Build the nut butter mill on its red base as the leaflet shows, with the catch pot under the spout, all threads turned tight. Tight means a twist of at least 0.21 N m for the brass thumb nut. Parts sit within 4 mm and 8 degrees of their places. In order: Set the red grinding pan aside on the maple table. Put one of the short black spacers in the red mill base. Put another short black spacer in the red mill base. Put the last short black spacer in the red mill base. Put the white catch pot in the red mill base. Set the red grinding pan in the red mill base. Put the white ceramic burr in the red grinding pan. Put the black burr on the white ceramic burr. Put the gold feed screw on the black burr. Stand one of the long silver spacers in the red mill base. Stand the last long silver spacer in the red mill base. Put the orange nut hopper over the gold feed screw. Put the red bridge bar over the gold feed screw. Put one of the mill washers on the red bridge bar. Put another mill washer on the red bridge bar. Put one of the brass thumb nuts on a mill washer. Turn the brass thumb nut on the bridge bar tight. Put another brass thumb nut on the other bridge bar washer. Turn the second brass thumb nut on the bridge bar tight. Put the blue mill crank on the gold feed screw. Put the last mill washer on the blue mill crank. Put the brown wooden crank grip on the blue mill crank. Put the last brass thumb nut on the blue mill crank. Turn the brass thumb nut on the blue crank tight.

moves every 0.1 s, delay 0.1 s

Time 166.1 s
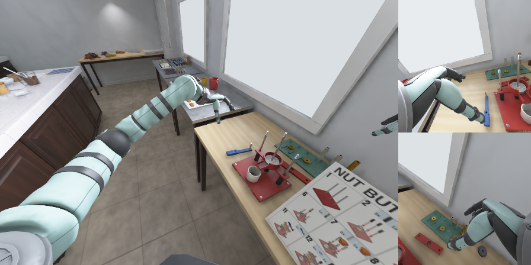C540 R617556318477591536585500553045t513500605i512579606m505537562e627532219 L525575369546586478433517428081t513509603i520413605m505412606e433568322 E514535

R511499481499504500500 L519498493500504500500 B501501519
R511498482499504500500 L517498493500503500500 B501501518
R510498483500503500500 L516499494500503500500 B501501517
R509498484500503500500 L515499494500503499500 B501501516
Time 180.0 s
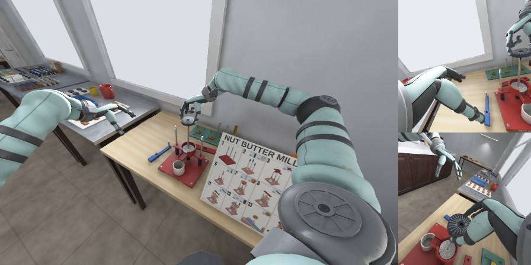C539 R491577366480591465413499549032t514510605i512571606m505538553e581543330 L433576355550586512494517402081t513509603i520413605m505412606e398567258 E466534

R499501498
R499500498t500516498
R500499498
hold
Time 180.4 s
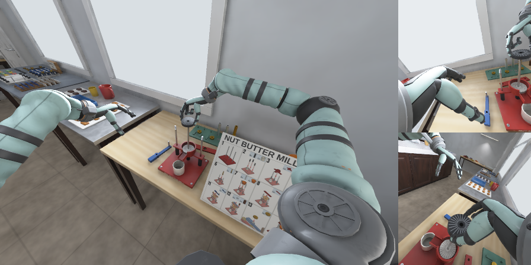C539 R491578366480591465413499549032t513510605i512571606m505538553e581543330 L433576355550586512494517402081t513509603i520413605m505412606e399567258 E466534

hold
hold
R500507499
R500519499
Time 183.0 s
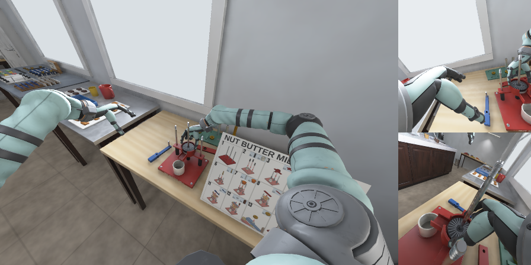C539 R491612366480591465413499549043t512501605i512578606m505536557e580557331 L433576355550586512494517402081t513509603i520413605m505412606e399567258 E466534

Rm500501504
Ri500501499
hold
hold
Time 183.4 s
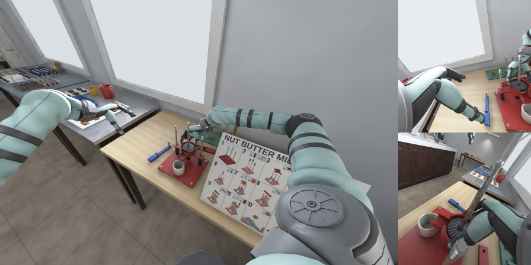C539 R491612366480591465413499549045t513500605i513578605m505537562e580557331 L433576355550586512494517402081t513509603i520413605m505412606e399567258 E466534

hold
R500490499
R502482500501501500500
R510482505502503499500
R518486510502505497500
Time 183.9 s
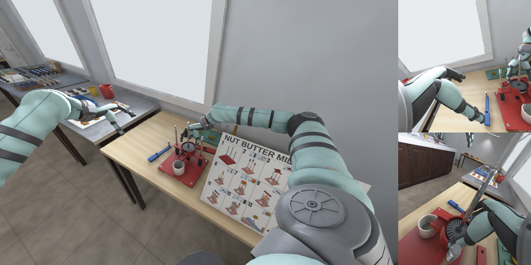C539 R491609366479592466413499549046t513500605i513579605m505537562e581556330 L433576355550586512494517402081t513509603i520413605m505412606e399567258 E466534

R519490510502505497500
R515494508502505498500
R508496504
hold
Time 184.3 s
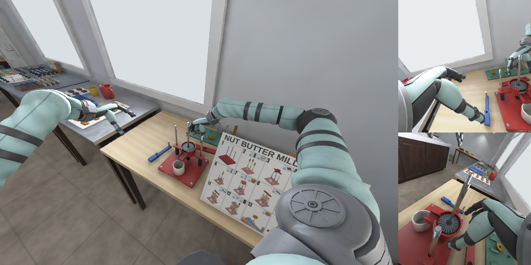C539 R499605371480593470417500556046t513500605i513579605m505537562e585551328 L433576355549586512494517402081t513509603i520413605m505412606e398567258 E466534

hold
hold
Rm500500501
Rt500498500i502503500m499500510
Rt500494500i504506501m498512530
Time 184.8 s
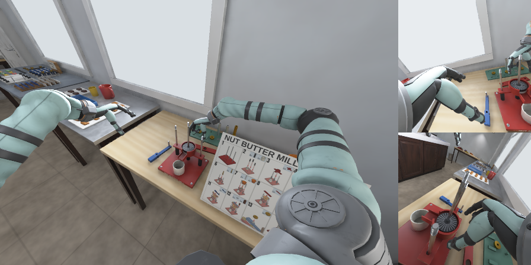C539 R499605371480593470417500556046t513500605i513579605m505537562e585551328 L433576355550586512494517402081t513509603i520413605m505412606e399567258 E466534

Rt500491499i505507500m499531539
Rt500492498i505507499m501549531
Rm501538515
Rm501523502
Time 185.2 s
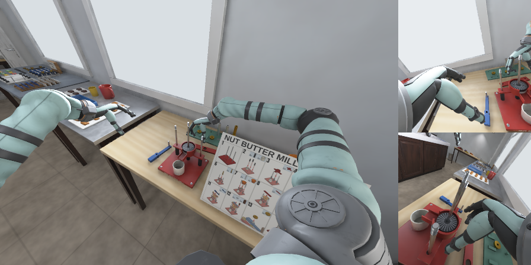C539 R499605371480593470417500556071t513492604i518587605m504564603e585551328 L433576355550586512494517402081t513509603i520413605m505412606e398567258 E466534

Rt500499500i501501500m501511500
Rm501506499
hold
Rm500501500
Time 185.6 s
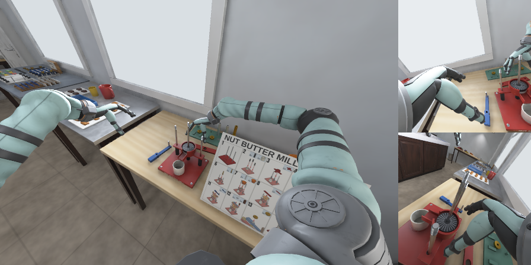C539 R499605371480593470417500556080t513489603i520589604m505589606e585551328 L433576355550586512494517402081t513509603i520413605m505412606e399567258 E466534

R503498501500501499500t500510501i500495501m500495500
R510497505501503498500t500512501i500489501m500489500
R518496510502505498500t500512501i500489500m500488500
R525495514503507497500t500512500i500492499m500488500
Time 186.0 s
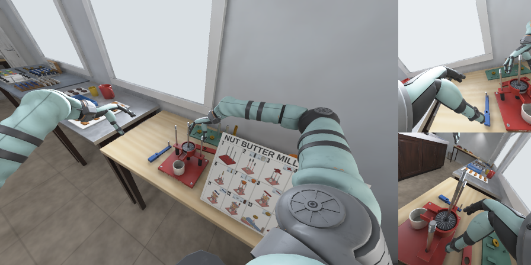C539 R502604373481594471418501558074t513497604i520583606m506584605e586550328 L433576355550586512494517402081t513509603i520413605m505412606e399567258 E466534

R531493518504509496500t500512500i500493499m500488500
R535493521505511495500t500512500i500489500m500488500
R537493523505511494500t500511500i500488500m500488500
R538493523504511494500t500504500i500490500m500495500
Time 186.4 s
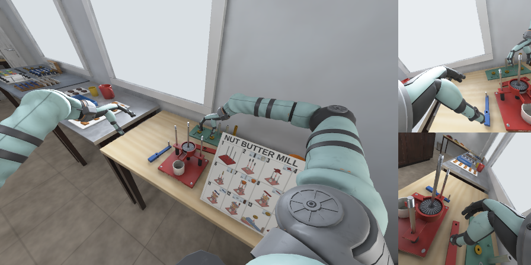C539 R515603381483596479427502568046t513511605i520571605m506569605e590546324 L433576355550586512494517402081t513509603i520413605m505412606e398567258 E466534

R539493523505512494500t500503500i500495500m500495500
R539494523505512494500t500499500i500499500m500499500
R538495523505511494500t500505499i500498499m500497499
R538496523505511494500t500501500i500499500m500499500
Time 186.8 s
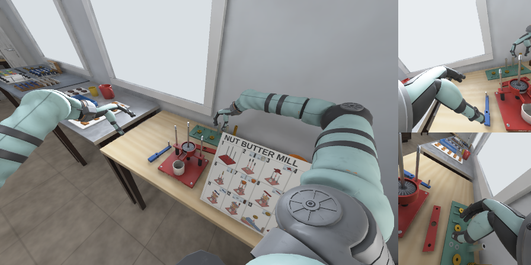C539 R532601392488599487440503580033t513516605i520562605m506562605e594543321 L433576355550586512494517402081t513509603i520413605m505412606e398567258 E466534

R538499523505512494500t500503500i500498500m500498500e499496500
R538503523505512494500t500508499i500496500m500496500e498500502
R534505521505510495500t499500500i501500500m500500501
R529508517504509496500t500498500i500501500m500501500
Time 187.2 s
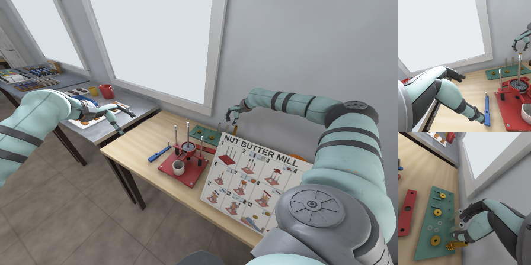C539 R549601403495600496455502590027t513520604i520559605m506559605e594542320 L433576356550586512494517402081t513509603i520413605m505412606e398567258 E466534

R520510512503507497500
R510511505t500498500i500501500
R503509500501501499500
hold
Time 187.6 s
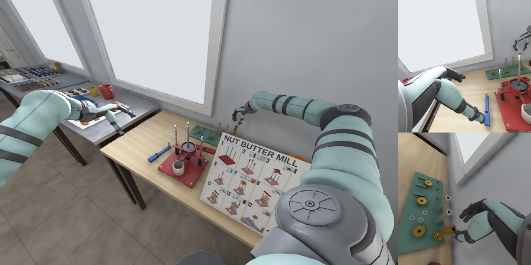C539 R559607409499600500464500593029t513518604i520560605m506560605e593545321 L433576356550586512494517402081t513509603i520413605m505412606e398567258 E466534

hold
R499498499
hold
hold
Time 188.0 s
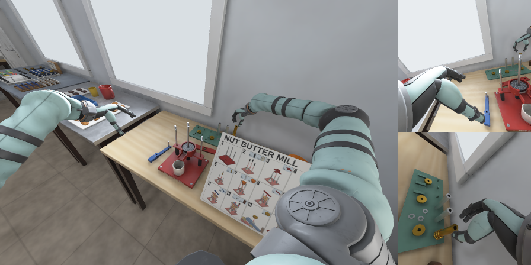C539 R559608410500600500465500594030t513518604i520561605m506560605e593545321 L433576356550586512494517402081t513509603i520413605m505412606e398567258 E466534

hold
R500505498
R500512497
R500517498
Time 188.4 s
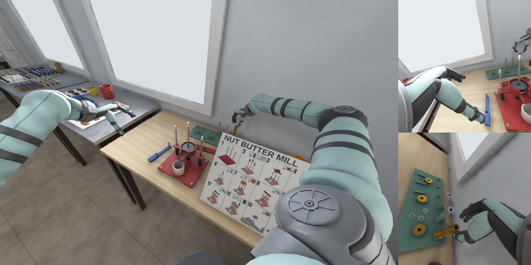C539 R559610409500600500464500593030t513518604i520561605m506560605e593546321 L433576356550586512494517402081t513509603i520413605m505412606e398567258 E466534

R500519498
R500516498
R500511498501500499500
hold
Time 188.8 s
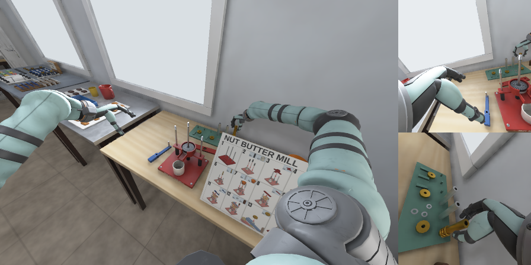C539 R559618409500600500465500594030t513518604i520561605m506560605e593549322 L433576356550586512494517402081t513509603i520413605m505412606e398567258 E466534

R499499498
hold
hold
R500498499t500505500i500495500m500495500
hold
